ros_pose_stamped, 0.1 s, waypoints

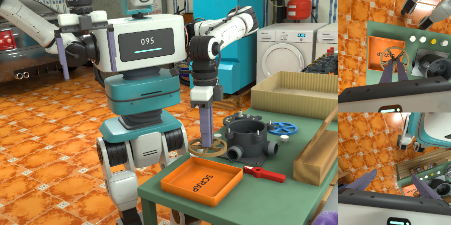R 290 -235 308, 0 0 -100, 0 100 0, 128. L 529 14 114, -1 0 -100, -74 68 1, 15. Camera 1325 -416 528, -87 35 -34, 40 91 -7
right_pose: {position: {x: 0.2899, y: -0.2346, z: 0.3079}, orientation: {x: 0.000, y: 1.000, z: 0.000, w: 0.001}}
right_gripper: {position: 0.1280}
left_pose: {position: {x: 0.5286, y: 0.0136, z: 0.1139}, orientation: {x: 0.401, y: -0.916, z: -0.004, w: 0.003}}
left_gripper: {position: 0.0154}

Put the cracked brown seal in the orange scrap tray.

right_pose: {position: {x: 0.2891, y: -0.2350, z: 0.3077}, orientation: {x: 0.005, y: 1.000, z: 0.001, w: 0.000}}
left_pose: {position: {x: 0.5407, y: -0.0133, z: 0.0679}, orientation: {x: 0.402, y: -0.916, z: 0.001, w: -0.002}}
left_gripper: {position: 0.0000}
